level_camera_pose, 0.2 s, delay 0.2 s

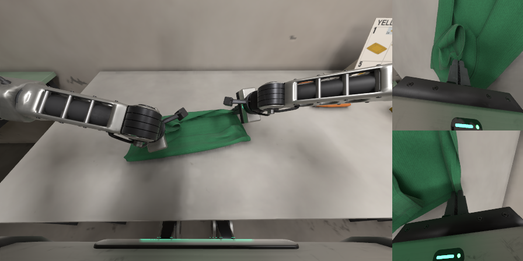R 163 372 399, -14 79 60, -18 -61 77, 4. L -126 363 275, -12 84 53, 26 54 -80, 2. Base. Head 0 52. Camera 401, 0 78 62, 100 0 0
R541593350486579560482439577004 L468591319488584553526554420002 B500500500 E500500

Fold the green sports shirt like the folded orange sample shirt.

R542594345485575564483434573002 L469591313488584553526554420005
